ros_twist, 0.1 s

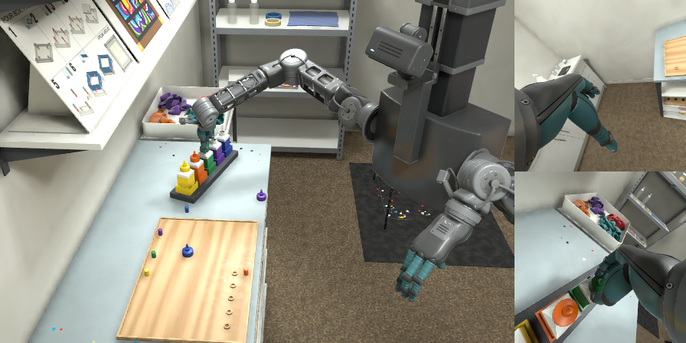R 330 -731 130, 2 1 -100, -54 -84 -2, 33, tips 16 22 124, 24 69 126, 6 70 125, -10 43 55. L 452 339 378, 1 0 -100, -100 0 -1, 96, tips 15 12 123, 21 -106 124, 4 -106 125, -13 -107 122. Base. Camera 1149 761 1103, -49 -69 -54, -81 58 0

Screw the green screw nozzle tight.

right_twist: {linear: {x: 0.000, y: 0.000, z: 0.000}, angular: {x: -0.09, y: 0.02, z: 1.71}}
right_gripper: {position: 0.053}
right_thumb: {thumb_x: -0.001, thumb_y: 0.019, thumb_z: -0.001}
right_index: {index_x: -0.001, index_y: -0.025, index_z: 0.000}
right_middle: {middle_x: 0.000, middle_y: 0.000, middle_z: 0.000}
right_ring: {ring_x: 0.000, ring_y: 0.010, ring_z: 0.010}
left_twist: {linear: {x: 0.000, y: 0.000, z: 0.000}, angular: {x: 0.00, y: 0.00, z: 0.00}}
left_gripper: {position: 0.096}
left_thumb: {thumb_x: 0.000, thumb_y: 0.000, thumb_z: 0.000}
left_index: {index_x: 0.000, index_y: 0.000, index_z: 0.000}
left_middle: {middle_x: 0.000, middle_y: 0.000, middle_z: 0.000}
left_ring: {ring_x: 0.000, ring_y: 0.000, ring_z: 0.000}
cmd_vel: {linear: {x: 0.000, y: 0.000}, angular: {z: 0.00}}
